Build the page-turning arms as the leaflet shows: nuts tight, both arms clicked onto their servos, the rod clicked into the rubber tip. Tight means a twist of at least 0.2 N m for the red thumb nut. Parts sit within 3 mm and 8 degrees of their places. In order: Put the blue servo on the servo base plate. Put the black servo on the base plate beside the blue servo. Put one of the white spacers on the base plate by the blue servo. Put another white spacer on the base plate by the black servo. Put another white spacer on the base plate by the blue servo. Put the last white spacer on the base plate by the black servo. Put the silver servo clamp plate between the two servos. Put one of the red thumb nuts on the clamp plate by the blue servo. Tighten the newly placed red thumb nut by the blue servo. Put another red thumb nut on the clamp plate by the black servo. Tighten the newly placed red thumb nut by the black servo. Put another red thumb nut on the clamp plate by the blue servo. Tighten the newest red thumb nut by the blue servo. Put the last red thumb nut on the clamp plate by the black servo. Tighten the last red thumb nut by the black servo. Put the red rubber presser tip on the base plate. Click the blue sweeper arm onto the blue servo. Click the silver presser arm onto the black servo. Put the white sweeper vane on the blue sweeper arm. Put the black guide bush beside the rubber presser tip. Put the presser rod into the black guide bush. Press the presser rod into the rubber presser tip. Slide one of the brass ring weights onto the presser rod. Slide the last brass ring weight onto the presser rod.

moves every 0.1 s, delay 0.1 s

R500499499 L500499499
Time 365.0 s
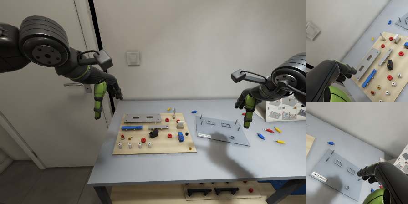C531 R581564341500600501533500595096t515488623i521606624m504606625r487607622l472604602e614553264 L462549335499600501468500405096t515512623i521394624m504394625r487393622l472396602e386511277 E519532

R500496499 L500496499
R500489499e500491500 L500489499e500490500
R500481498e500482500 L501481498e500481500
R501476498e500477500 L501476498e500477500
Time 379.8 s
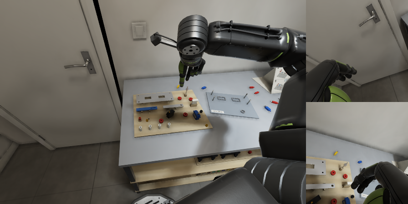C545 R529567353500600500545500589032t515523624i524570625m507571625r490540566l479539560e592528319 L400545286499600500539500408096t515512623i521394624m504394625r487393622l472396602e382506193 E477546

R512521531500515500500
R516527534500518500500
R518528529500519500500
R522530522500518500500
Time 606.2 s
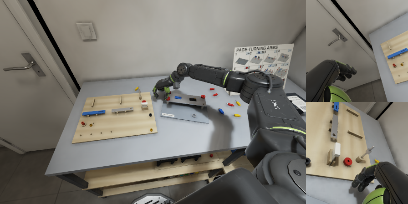C545 R511621388499600500406499533034t518525624i524574626m506574625r490540566l478539559e583557328 L400543286499600500540500408096t515512623i521394624m504394625r487393622l472396602e383505193 E477546

R507499508t498496500
R510498504t499493501
R512498502t500493501e504497498
R511500503t500491501
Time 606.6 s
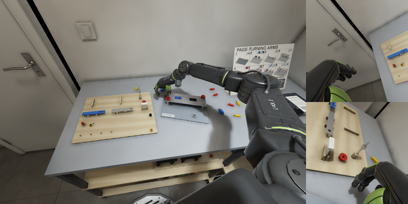C545 R514621392499600500405499533031t514528623i524574626m506574625r490540566l478539559e582558328 L400543286499600500539500408096t515512623i521394624m504394625r487393622l472396602e383505192 E477546

R510499505t501489501
R506493503t501490501
R503485499t501497500
R509488485t500501500
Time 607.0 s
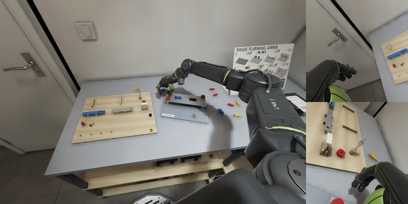C545 R516619393499600500405499533042t515517625i524574626m506574625r490540566l478539559e582557328 L400543286499600500539500408096t515512623i521394624m504394625r487393622l472396602e382505192 E477546

R516497473t500503500
R513507479
R505513491
R500510498
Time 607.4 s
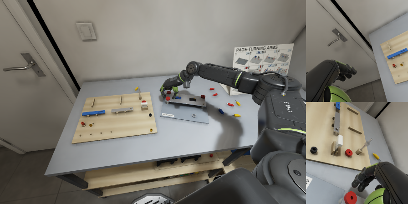C545 R521620386499600500405499533039t515519624i524574626m506574625r490540566l478539559e590556324 L400543286499600500539500408096t515512623i521394624m504394625r487393622l472396602e382505193 E477546

hold
R500499500
hold
hold
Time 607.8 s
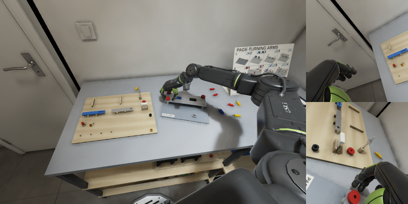C545 R521622386499600500405499533039t515520625i524574626m506574625r490540566l478539559e590557323 L400543286499600500539500408096t515512623i521394624m504394625r487393622l472396602e383505192 E477546

R500500499
R499501499500499500500
R499500499500491500500
R500499499501481500500e488501508
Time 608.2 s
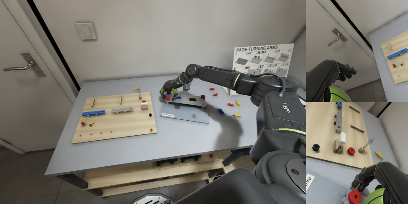C545 R521622386499600500405499530039t515520625i524574626m506574625r490540566l478539559e590557324 L400543286499600500539500408096t515512623i521394624m504394625r487393622l472396602e382505193 E477546

R500500498501472500500
R501500498500466500500
R501500498500463500500
R501499498500464500500
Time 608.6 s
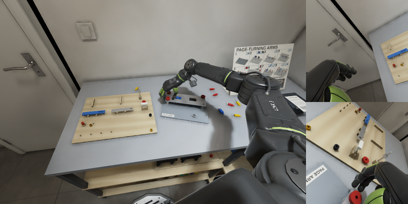C545 R521622386499600501402499480039t516520624i524574626m506574625r490540566l478539559e578560329 L400543286499600500540500408096t515512623i521394624m504394625r487393622l472396602e382505193 E477546

R501499498500469499500
R500499498500476499500t498499500
R500499499500487500500
R501499499500496500500
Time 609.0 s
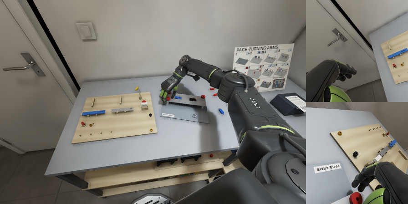C545 R521622385499600500415500448039t515520624i524574626m506574625r490540566l478539559e567561333 L400543286499600500540500408096t515512623i521394624m504394625r487393622l472396602e383505192 E477546

hold
hold
hold
Rt501500500
R500500500
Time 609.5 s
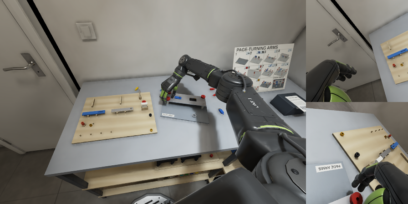C545 R521622385499600500415500447039t514520624i524574626m506574625r490540566l478539559e566561333 L400543286499600500539500408096t515512623i521394624m504394625r487393622l472396602e382505192 E477546

hold
hold
hold
R499500500500499500500
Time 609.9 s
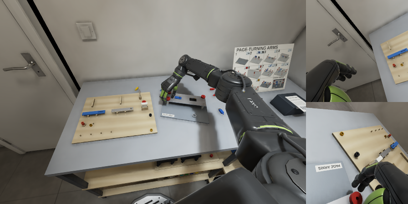C545 R521622385499600500415500447039t515520624i524574626m506574625r490540566l478539559e565561333 L400543286499600500539500408096t515512623i521394624m504394625r487393622l472396602e383505192 E477546

R498500502t500505500i500494500m500495500
hold
R500500500499500500500i500494500m500495500
R500500499t499505500i500494500m500495500
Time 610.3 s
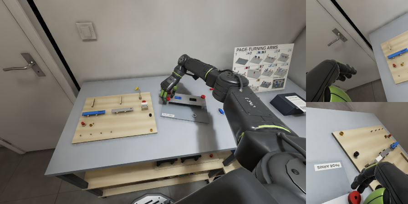C545 R521622386500600500416500446032t515523625i524569626m506570625r490540566l478539559e563561334 L400543286499600500539500408096t515512623i521394624m504394625r487393622l472396602e383505192 E477546

Ri500494500m500495500
Rt500505500i500494500m500495500
Rt500506500i500493500m500495500
Rt500506500i500499500m500500499
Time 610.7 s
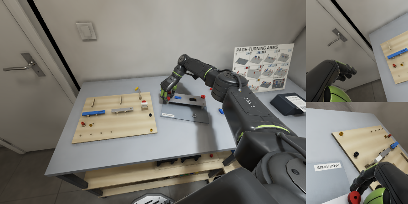C545 R521622386500600500416500446023t515526625i524563626m506565626r490540566l478539559e562561334 L400543286499600500540500408096t515512623i521394624m504394625r487393622l472396602e383505192 E477546

Rt500506499i500500499
Rt500507498i499494498m500496499
Rt502518494i498487496m500490497r500501498l501500498
Rt503528489i497481494m499484494r500500497
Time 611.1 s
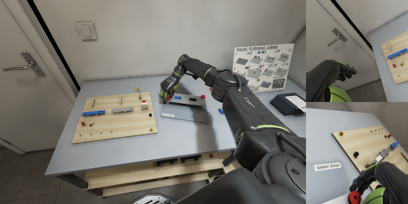C545 R521622386500600500416500446019t515529624i524562626m506564625r490540566l478539559e562561334 L400543286499600500539500408096t515512623i521394624m504394625r487393622l472396602e383505192 E477546

Rt503531487i497480493m499483493l501501497
Rm499484493r500500497
Rt503531487i496483493r500500497l501500498
R501500500500504500500r500500497l500500498
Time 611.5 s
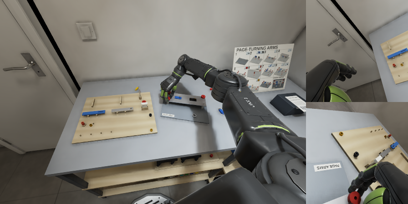C545 R521622386500600499416500446015t515530624i526559626m506562625r490540562l479540556e562562334 L400543286499600500539500408096t515512623i521394624m504394625r487393622l472396602e383505193 E477546

R501500500501508500500r500500497l500500498
R501499500501513500500
R501499500500516500500r500501497l500501498e522497494
R501499501500517500500
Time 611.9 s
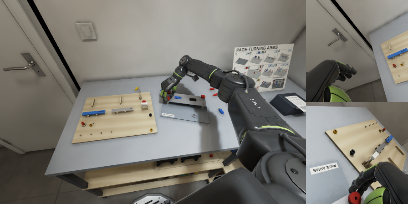C545 R521622386500600500409500458015t513530624i525559626m506563625r490540559l479540554e568562333 L400543286499600500539500408096t515512623i521394624m504394625r487393622l472396602e383505193 E477546

R500499501501517500500t507531487m499483492l500501498
R500499501501517501500
R500499501501517501500t509530487r500501499l500501498
R500499502500514500500
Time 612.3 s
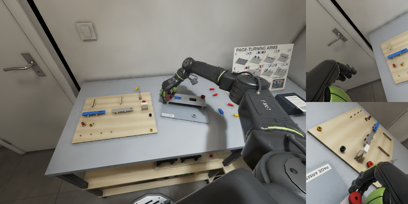C545 R521622386500600499402500482014t510531624i525558625m505563625r490541557l478541552e576561330 L400543286499600500539500408096t515512623i521394624m504394625r487393622l472396602e382505193 E477546

R500499502500511500500t512530487
R500499502501507500500r499501499
hold
hold
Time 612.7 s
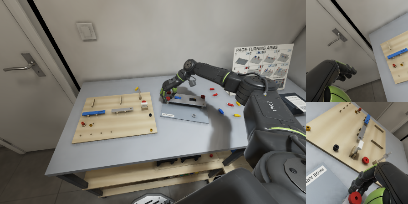C545 R521622386500600499400500494014t511531624i525558625m505562625r490542556l478542550e581561328 L400543286499600500539500408096t515512623i521394624m504394625r487393622l472396602e382505193 E477546

hold
R500499502501510500500t512531487i495484493r500501500
R500500502501517500500e513493495
R500500502501513500500
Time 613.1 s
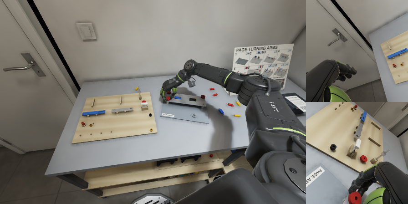C545 R520622386500600499400500506014t512531624i524559625m505562625r490543556l478542550e584559327 L400543286499600500539500408096t515512623i521394624m504394625r487393622l472396602e382505193 E477546

hold
hold
R500500502500505500500t512531486m500484492
R500500502500509500500
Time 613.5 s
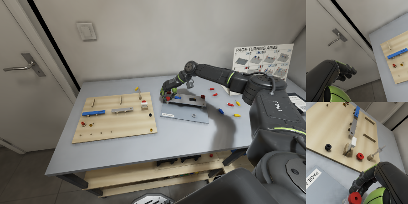C545 R520622386499600499401500512015t513530624i524559625m505562625r490543556l478542550e585558326 L400543286499600500539500408096t515512623i521394624m504394625r487393622l472396602e382505193 E477546

R501500501501512500500
R501500501501514500500
R501500501501513499500
R501500501501510499500
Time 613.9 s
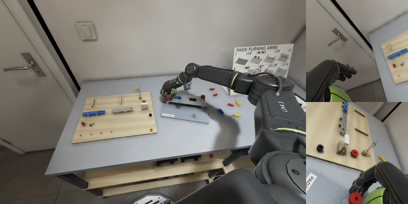C545 R520622386499600499404500527015t514530624i523559625m505562625r490543556l478542550e588557325 L400543286499600500539500408096t515512623i521394624m504394625r487393622l472396602e382505193 E477546

R501500501500506500500
R501500501500503500500
hold
hold
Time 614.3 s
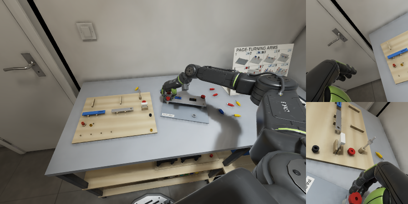C545 R520622386500600499406500534015t514530624i523558625m505562625r490543556l478542550e589557324 L400543286499600500539500408096t515512623i521394624m504394625r487393622l472396602e382505193 E477546

R501500500501510500500
R501500499501517500500
R501500499500513500500
hold
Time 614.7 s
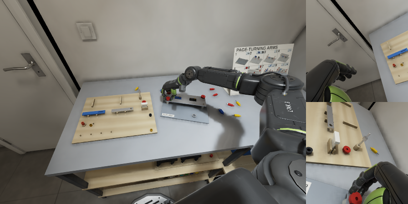C545 R520622385499600500411499547015t513530624i523558625m505562625r490543556l478542550e591555323 L400543286499600500539500408096t515512623i521394624m504394625r487393622l472396602e382505193 E477546

hold
Rt512531487i497484494m500483491
R501499499500502500500
R501500499500509499500
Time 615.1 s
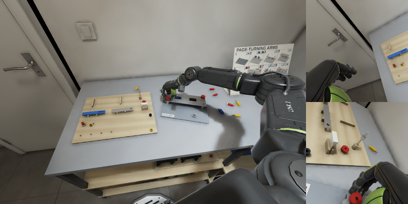C545 R520622385499600499412500548014t513531624i523558625m504562625r490543556l478542550e592555323 L400543286499600500539500408096t515512623i521394624m504394625r487393622l472396602e382505193 E477546

R501500499501516499500
R502500499501513500500
R502500499
hold
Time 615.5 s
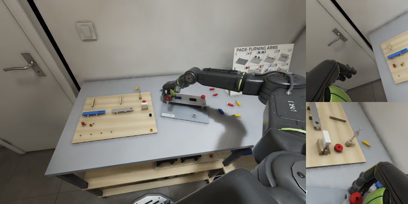C545 R520622385499600500421499561014t514531624i524558625m504563625r490543556l478542550e593554322 L400543286499600500539500408096t515512623i521394624m504394625r487393622l472396602e383505193 E477546

hold
R501500500500509499500
R501500500500517499500e498493502
R502499501500513500500t508529488m502481491
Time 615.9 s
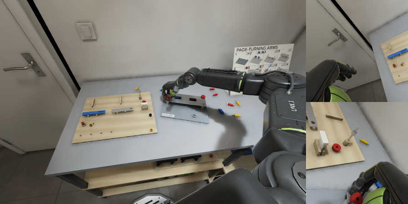C545 R520623385499600500426500568009t522535623i523556625m504562625r490543556l478542550e593553322 L400543286499600500539500408096t515512623i521394624m504394625r487393622l472396602e383505193 E477546

Rt494519491i498487494m502484493
Rt492514494i498486494m500485494
R506499498500501499500m498485494
Rt492513494i498485494
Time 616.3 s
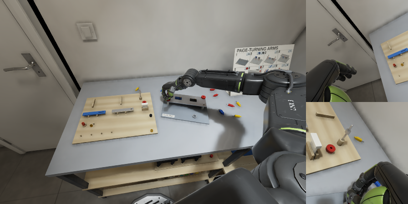C545 R519623385499600500432499573000t527549618i523555625m506559624r490543556l478542550e593553322 L400544286499600500540500408096t515512623i521394624m504394625r487393622l472396602e383506192 E477546

Rt492514494i498484494m500484493
Rt492511495i497485494m500485493
Rt490504499i497488496m500488495
Rt489500500i497490496m500491496
Rt489497502i499492498m500492497
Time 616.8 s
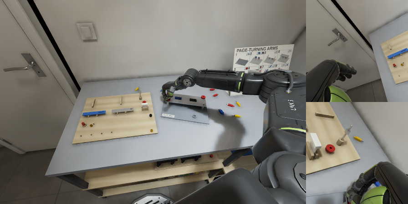C545 R519623385499600500432499573000t528549619i523555626m506560626r490543556l478542550e593552322 L400544286499600500539500408096t515512623i521394624m504394625r487393622l472396602e383506192 E477546

Rt489494503i499493498m500493498
R506498498t488493503i499494498m500494498
R507495497t492491503i499494498m500495498l500500501
R507492497t492488504i499499499m500498498r500499502l501499502
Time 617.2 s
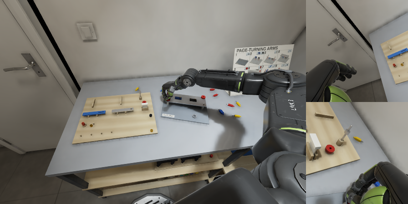C545 R519622385499600500432499573000t527548620i524556626m506560626r490543556l478542550e593552322 L400544286499600500540500408096t515512623i521394624m504394625r487393622l472396602e383506192 E477546

R506490498t491483504i500508500m500503498r500499504l501499503
Rt491482503i500511499m500505498r500498505l501498507
Rt492487501l500499504
Ri500507500m499504500r500497504
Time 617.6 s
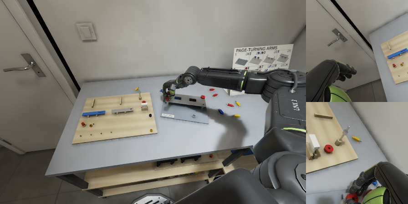C545 R521620385500600500432500574016t519532624i524562626m507565626r490542560l479541554e594551321 L400544286499600500539500408096t515512623i521394624m504394625r487393622l472396602e382506192 E477546

Rt498498500i500503500m500501500r500498504l500500502
R499498500
hold
Rt500494500i500506500m500506500r500501501l500500501
